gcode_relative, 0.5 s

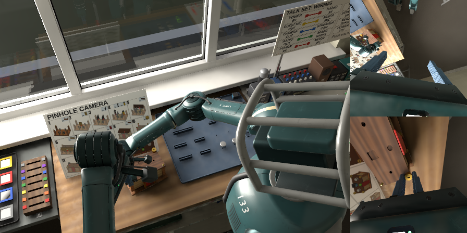R 532 -127 102, 0 0 -100, -64 77 -1, 19. L 390 146 566, 0 0 -100, 0 100 0, 110. Base. Camera 171 393 1226, 19 -60 -77, -96 -28 -2

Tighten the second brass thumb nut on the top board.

T1 G91 G1 X0.1 Y0.3 Z0.1 A0.0 B0.0 C-27.8 S0.0
